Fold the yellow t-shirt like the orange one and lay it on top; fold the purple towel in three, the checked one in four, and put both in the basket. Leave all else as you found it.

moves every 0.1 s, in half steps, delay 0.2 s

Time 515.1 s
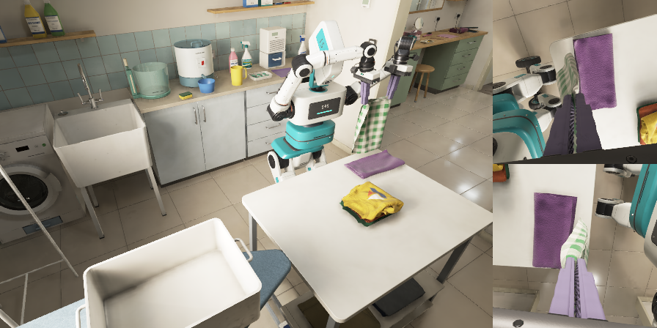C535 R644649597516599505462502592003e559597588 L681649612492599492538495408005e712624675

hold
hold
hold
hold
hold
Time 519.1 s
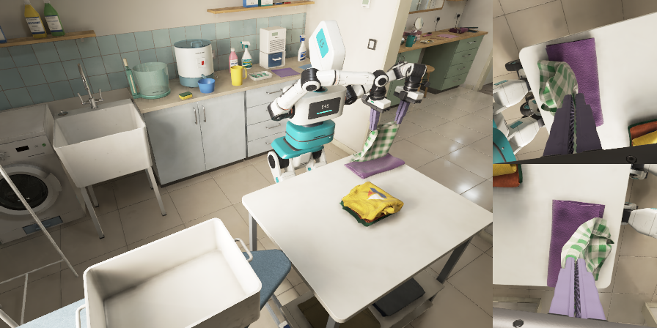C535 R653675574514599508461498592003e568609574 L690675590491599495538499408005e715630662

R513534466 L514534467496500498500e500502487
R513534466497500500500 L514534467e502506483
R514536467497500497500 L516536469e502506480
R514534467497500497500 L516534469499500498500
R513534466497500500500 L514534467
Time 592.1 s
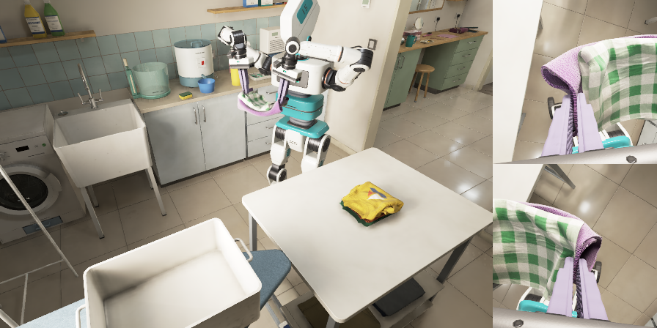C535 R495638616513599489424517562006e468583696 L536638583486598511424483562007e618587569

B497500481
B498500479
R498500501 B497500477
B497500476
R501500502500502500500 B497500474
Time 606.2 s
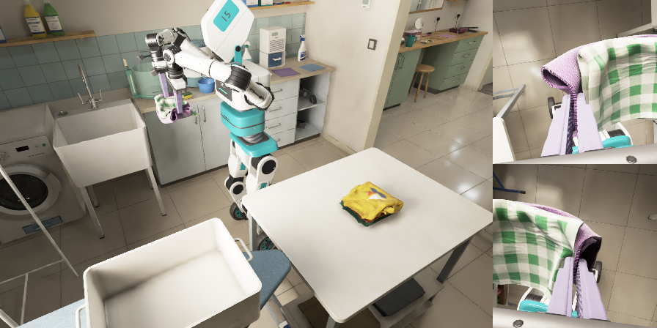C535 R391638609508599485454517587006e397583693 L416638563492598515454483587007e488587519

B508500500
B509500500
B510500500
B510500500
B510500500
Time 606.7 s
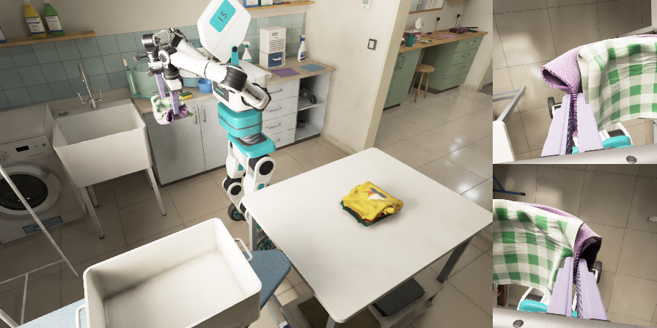C535 R387638607508599485454517587006e393583691 L412638561492598515454483587007e484587517

B510500500
B511500500
B510500500
B510500500
B509500499
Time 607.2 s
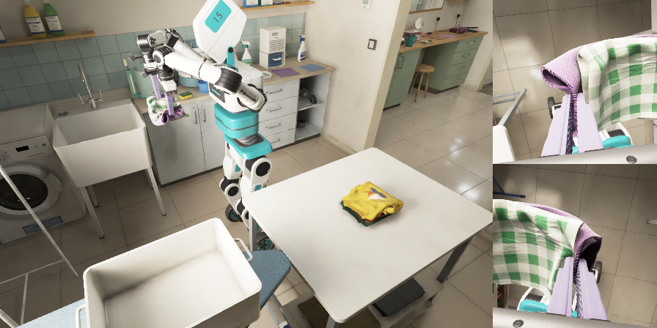C535 R382638605508599485454517587006e388583689 L408638558492598515454483587007e479587514

B509500499
B508500500
B507500500
B506500500
B504500500
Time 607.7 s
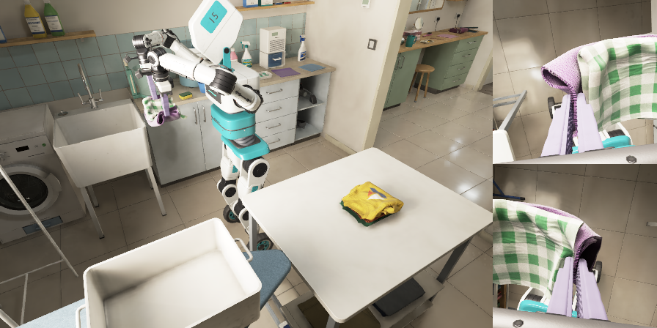C535 R378638603508599485454517587006e384583687 L403638556492598515454483587007e474587512

B503500500
B502500500
hold
B501500500
B502500500
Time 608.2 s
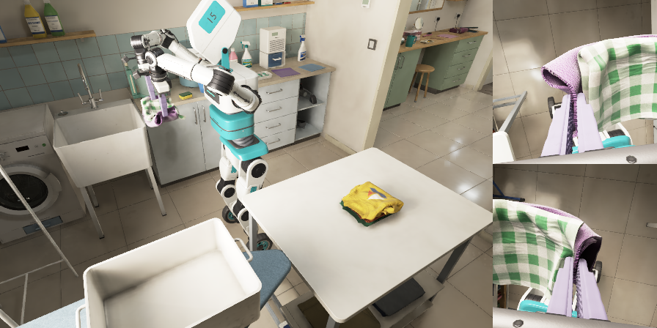C535 R376638602508599485454517587006e382583686 L401638555492598515454483587007e472587511

B503500500
B504500500
B505500500
B507500500
B508500500
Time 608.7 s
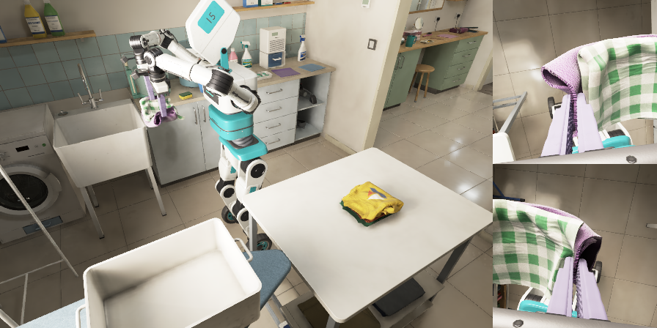C535 R375638601508599485454517587006e381583685 L400638554492598515454483587007e471587510

B508500500
B509500500
B510500500
B510500500
B510500500
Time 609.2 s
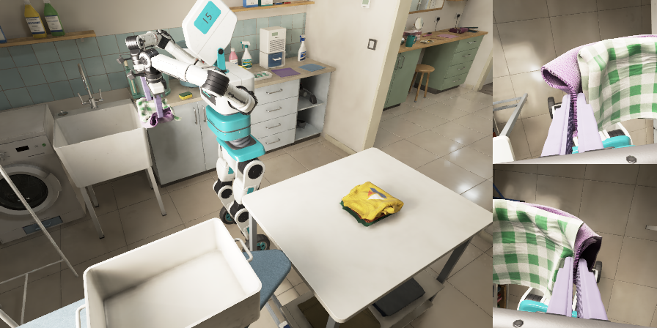C535 R371638599508599485454517587006e377583683 L397638552492598515454483587007e467587508

B510500500
B511500500
B510500499
B510500499
B509500500
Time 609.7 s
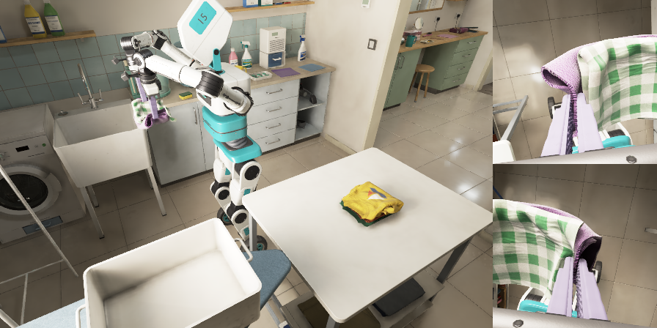C535 R366638596508599485454517587006e372583680 L391638550492598515454483587007e462587505

B509500500
B508500500
B507500500
B506500500
B505500500
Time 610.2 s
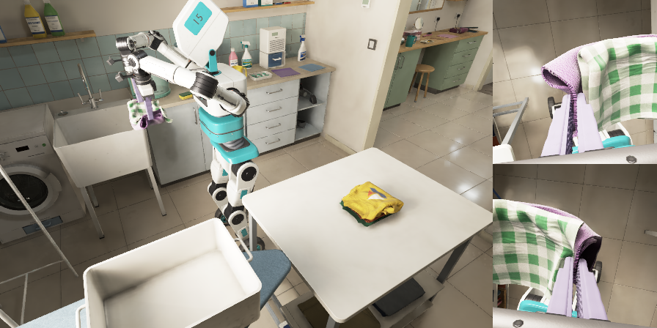C535 R362638594508599485454517587006e368583678 L387638548492598515454483587007e458587503

B503500500
B502500500
hold
hold
B502500500
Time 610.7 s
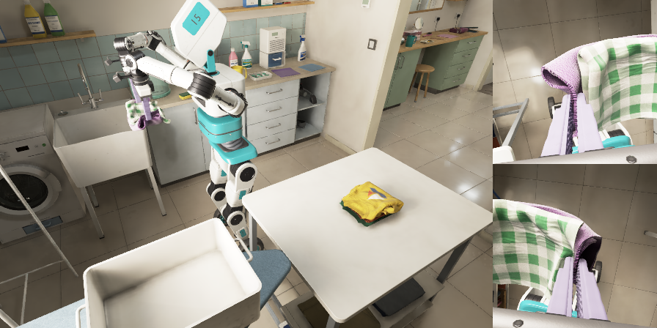C535 R360638593508599485454517587006e366583677 L385638546492598515454483587007e456587502

B503500500
B504500500
B505500500
B507500500
B508500500
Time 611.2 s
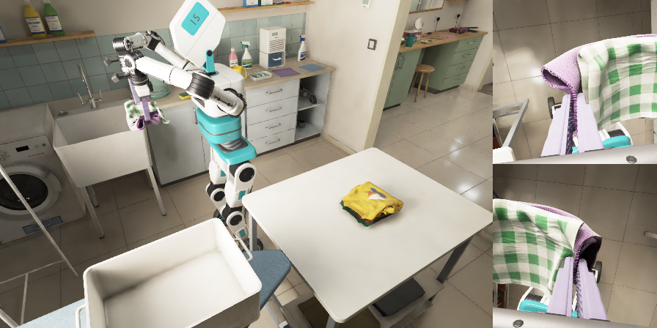C535 R358638593508599485454517587006e365583677 L384638546492598515454483587007e455587502

B508500500
B509500500
B510500500
B510500500
B510500500
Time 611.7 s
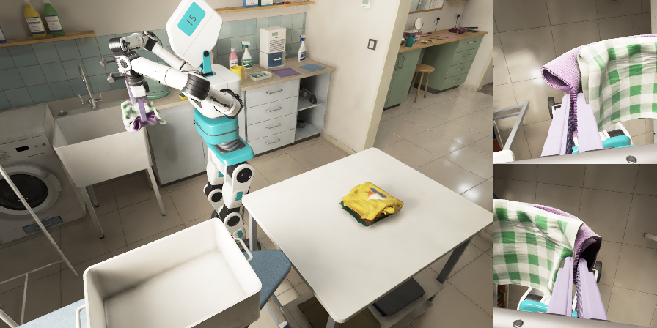C535 R355638590508599485454517587006e361583675 L380638544492598515454483587007e451587500

B510500500
B510500499
B510500499
B510500500
B510500500
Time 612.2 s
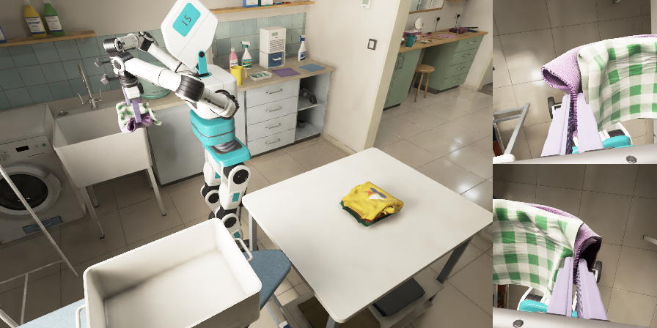C535 R350638588508599485454517587006e356583672 L375638541492598515454483587007e446587497

B509500500
B508500500
B507500500
B506500500
B505500500
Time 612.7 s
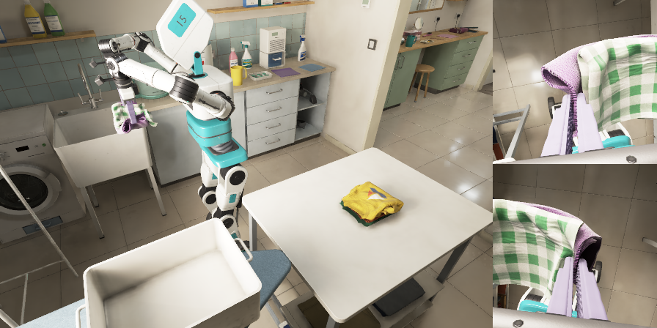C535 R345638586508599485454517587006e352583670 L371639539492598515454483587007e442587495

B503500500
B502500500
hold
hold
B502500500
